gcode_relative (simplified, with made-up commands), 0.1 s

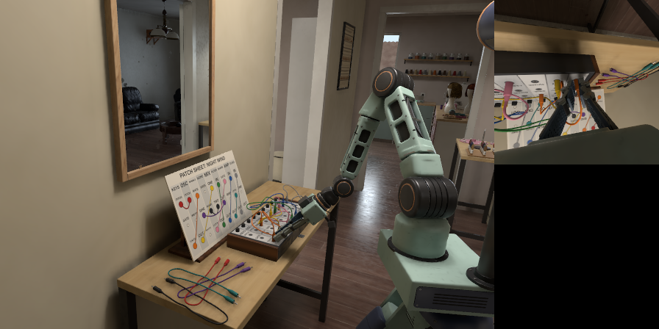R 395 -238 876, 71 0 -70, -3 100 -3, 11. Base. Camera 430 883 1450, 8 -96 -28, -100 -9 3

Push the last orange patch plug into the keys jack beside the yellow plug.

G91 G1 X0.0 Y0.0 Z0.0 A0.0 B0.0 C0.0 S5.1
